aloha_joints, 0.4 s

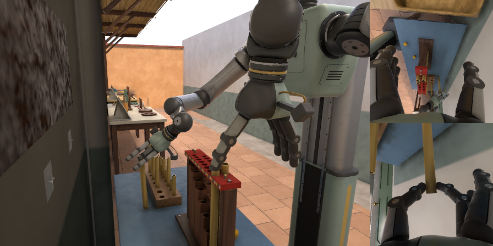R joints 39 30 -58 95 -73 -90 70, 598 -235 234, 60 -44 -67, 60 80 2, 16, tips 0 -19 145, 23 83 143, 0 15 146, -23 82 143. L joints 127 64 -130 109 -73 20 -47, 476 355 416, -1 -17 -99, 100 -1 -1, 126, tips 0 76 145, 23 -74 147, 0 -74 147, -23 -74 147. Torso joints 885. Base. Camera 728 720 567, -30 -93 -20, -95 31 0
[2.210, 1.114, -2.268, 1.910, -1.269, 0.346, -0.826, 1.00, 0.000, 0.076, 0.145, 0.023, -0.074, 0.147, 0.000, -0.074, 0.147, -0.023, -0.074, 0.147, 0.682, 0.529, -1.005, 1.661, -1.278, -1.570, 1.219, 0.13, 0.000, -0.019, 0.145, 0.023, 0.083, 0.143, 0.000, 0.015, 0.146, -0.023, 0.082, 0.143, 0.885, 0.000, 0.000, 0.000]

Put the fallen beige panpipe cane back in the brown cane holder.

[2.211, 1.116, -2.268, 1.912, -1.269, 0.345, -0.825, 1.00, 0.000, 0.076, 0.145, 0.023, -0.074, 0.147, 0.000, -0.074, 0.147, -0.023, -0.074, 0.147, 1.046, 0.726, -1.599, 1.832, -1.016, -1.399, 1.276, 0.01, 0.000, -0.014, 0.143, 0.023, 0.082, 0.143, 0.000, 0.008, 0.144, -0.023, 0.082, 0.143, 0.886, 0.000, 0.000, 0.000]
